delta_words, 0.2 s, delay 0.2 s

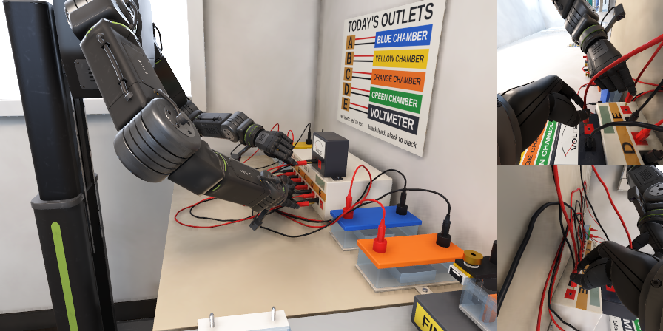R 121 361 832, 75 56 35, -32 -16 93, 0, tips 17 33 104, 15 49 106, 6 37 55, -8 35 49, -18 35 45. L 117 263 876, 84 54 -9, -12 34 93, 0, tips 17 -31 103, 14 -48 105, 6 -37 56, -8 -34 50, -18 -34 45. Base. Camera 410, 0 30 95, 100 0 0

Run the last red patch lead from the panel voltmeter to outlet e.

R right 4 down 7 away 1 ccw 1t500507497i500494498m500500500r500500500l500500500 L right 3 down 8 near 1 cw 1t501495498i501505498m500500501r500500500l500500500 B500500500
